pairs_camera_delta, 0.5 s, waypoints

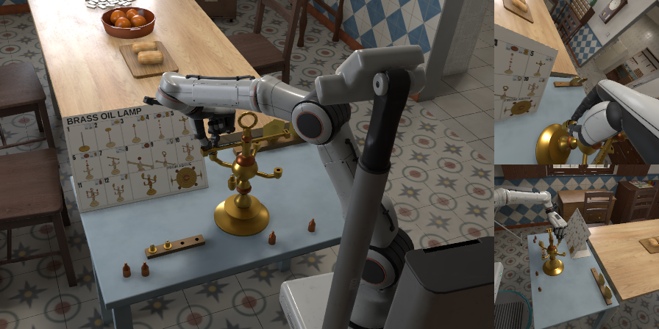R -100 -57 1652, 13 80 58, 48 -56 67, 0, tips 21 50 176, 23 78 178, 9 65 89, -14 60 80, -31 59 73. Camera 1975, 5 -79 -62

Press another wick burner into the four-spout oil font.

position x=-1 y=+10 z=+6 rotation rx=+0.0 ry=+0.0 rz=+0.1 thumb thumb_x=+2 thumb_y=+17 thumb_z=-6 index index_x=+3 index_y=-17 index_z=-6 middle middle_x=+0 middle_y=+0 middle_z=+0 ring ring_x=-1 ring_y=+0 ring_z=+0 little little_x=+1 little_y=+0 little_z=+1
